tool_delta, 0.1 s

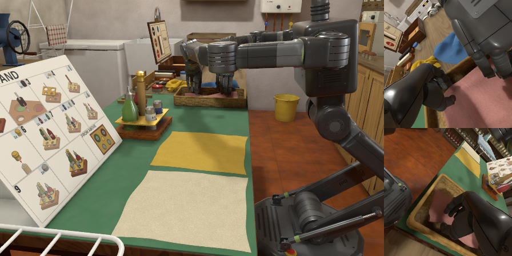R 164 347 1361, 0 100 0, -14 0 -99, 23, tips 15 28 124, 21 66 125, 4 66 126, -12 66 121, -27 68 109. L 23 347 1381, 0 100 0, -15 0 -99, 22, tips 15 -28 124, 21 -65 126, 4 -66 125, -12 -66 122, -28 -67 109. Base. Camera 385, 0 36 93, 100 0 0

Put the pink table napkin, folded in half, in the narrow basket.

R499500498500500500500t500500500i500500501m500500500r500499500l500500500 L500500497500500500501t500500500i500500499m500500500r500501500l500500500 B500500500
